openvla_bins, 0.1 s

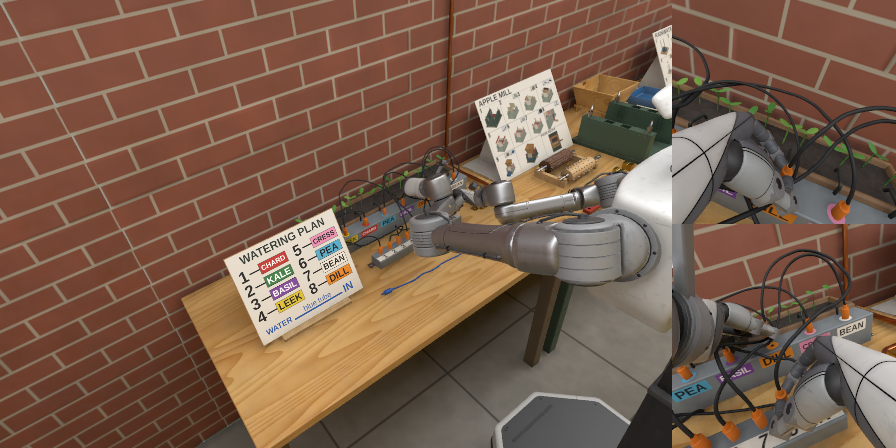R 381 -42 1539, -66 63 41, -2 -57 82, 2, tips 18 38 122, 19 64 124, 7 49 68, -11 47 60. L 320 -135 1604, 42 8 90, 89 13 -43, 1, tips 18 -38 122, 19 -63 124, 7 -49 67, -11 -47 60. Base. Camera 1003, -12 -79 -60

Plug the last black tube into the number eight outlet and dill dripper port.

129 129 129 130 130 121 0 128 128 128 128 128 128 128 128 128 128 128 128 127 129 129 126 127 128 0 128 129 129 128 127 129 128 128 128 128 128 128 128 128 128
